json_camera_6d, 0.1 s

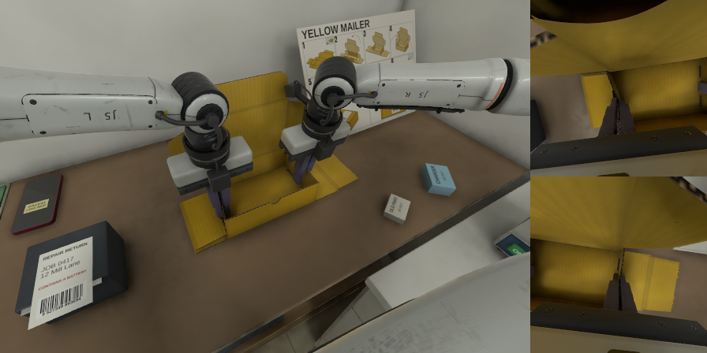R 84 2 577, -9 56 83, 89 -33 32, 2. L -92 68 505, -3 63 78, 89 -34 30, 6. Base. Camera 439, 0 -68 -73
{"right": {"position": [0.084, 0.002, 0.577], "rotation": [-0.447, -0.762, 0.468, 0.890, -0.329, 0.316], "gripper": 0.002}, "left": {"position": [-0.092, 0.068, 0.505], "rotation": [-0.451, -0.702, 0.552, 0.892, -0.336, 0.302], "gripper": 0.006}, "base": [0.000, 0.000, 0.000]}

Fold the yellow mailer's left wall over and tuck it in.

{"right": {"position": [0.087, 0.006, 0.582], "rotation": [-0.450, -0.757, 0.473, 0.890, -0.334, 0.311], "gripper": 0.000}, "left": {"position": [-0.100, 0.069, 0.504], "rotation": [-0.454, -0.705, 0.545, 0.890, -0.334, 0.311], "gripper": 0.007}, "base": [0.000, 0.000, 0.000]}
